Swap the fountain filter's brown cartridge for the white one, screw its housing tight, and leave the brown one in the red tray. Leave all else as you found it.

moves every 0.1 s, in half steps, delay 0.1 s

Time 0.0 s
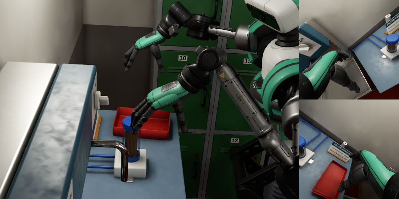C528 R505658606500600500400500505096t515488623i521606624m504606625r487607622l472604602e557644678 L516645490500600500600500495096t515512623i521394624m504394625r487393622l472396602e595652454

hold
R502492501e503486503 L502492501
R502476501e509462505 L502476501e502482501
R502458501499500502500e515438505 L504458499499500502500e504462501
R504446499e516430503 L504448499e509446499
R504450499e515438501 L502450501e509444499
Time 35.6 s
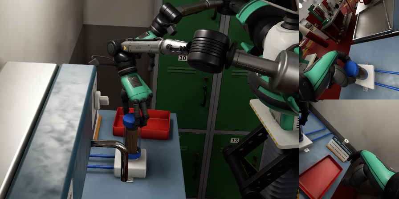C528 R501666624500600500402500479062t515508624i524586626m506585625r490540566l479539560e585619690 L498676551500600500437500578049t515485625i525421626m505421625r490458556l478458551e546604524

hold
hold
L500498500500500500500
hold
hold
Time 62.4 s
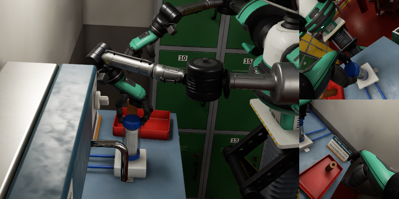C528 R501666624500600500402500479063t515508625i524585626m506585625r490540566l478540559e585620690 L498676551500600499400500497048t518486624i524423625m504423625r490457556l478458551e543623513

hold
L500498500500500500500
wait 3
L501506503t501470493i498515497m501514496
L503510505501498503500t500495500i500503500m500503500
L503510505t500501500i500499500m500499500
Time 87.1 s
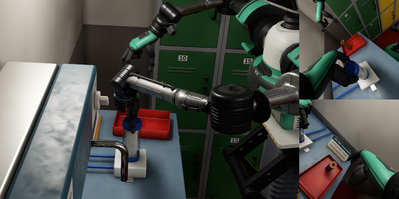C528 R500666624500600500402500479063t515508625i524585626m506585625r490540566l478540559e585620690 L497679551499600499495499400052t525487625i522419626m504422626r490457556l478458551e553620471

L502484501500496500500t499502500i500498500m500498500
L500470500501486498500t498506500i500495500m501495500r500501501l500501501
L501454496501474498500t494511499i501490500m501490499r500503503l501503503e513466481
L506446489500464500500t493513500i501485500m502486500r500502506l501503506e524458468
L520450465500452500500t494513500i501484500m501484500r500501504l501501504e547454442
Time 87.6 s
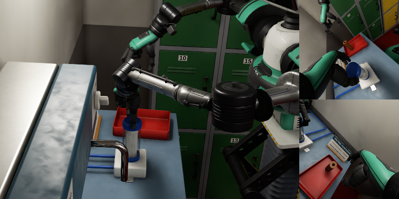C528 R500666624500600500402500479063t515508625i524585626m506585625r490540566l478540559e585620690 L497672550500600500507500400069t521496624i523410626m505413626r490459558l478460553e556614467

L539460435500442500500t496507500i501491500m501491500r500500503l500500502e571454423
L552472414500438500500i500498500r500500502l500500502e591460413
L559478408500436500500i500503500r500500502e604468419
L561482407501434498500i500503500r500500502
L560482411501436498500r500500502l501500502
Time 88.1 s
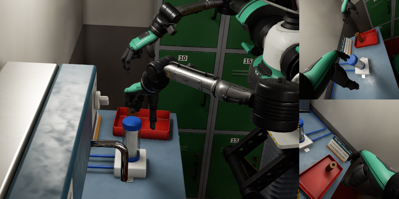C528 R501666624500600500402500479063t515508625i524585626m506585625r490540566l478540559e585620690 L509663531499600500559500419089t516505624i523401626m506402626r490460563l478461557e581605446

L549486424501446498500r500500502
L534490442499460497500r500500502
L517494468499478497500l500500501
hold
hold
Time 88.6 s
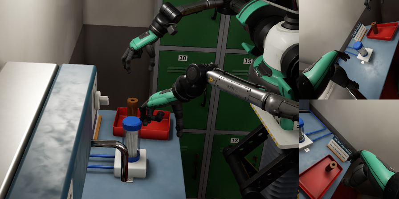C528 R501666624500600500402500479063t515508625i524585626m506585625r490540566l478540559e585620690 L519660516500600501584501446088t515505624i524401626m506402626r490460566l479461559e596609439

hold
hold
hold
hold
hold
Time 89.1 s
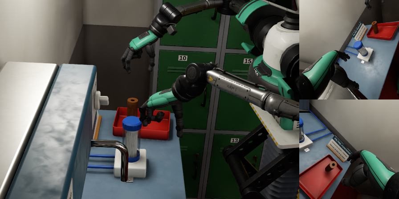C528 R501666624500600500402500479063t515508625i524585626m506585625r490540566l478540559e585620690 L519660516500600501584500446088t515505624i524401626m506402626r490460566l479461560e596608439

L500500500
hold
hold
hold
hold
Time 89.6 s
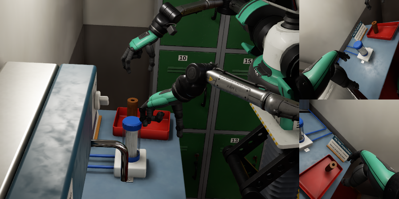C528 R501666624500600500402500479063t515508625i524585626m506585625r490540566l478540559e585620690 L519660516500600500584500446088t515505624i524401626m506402626r490460566l479461560e596608439

done
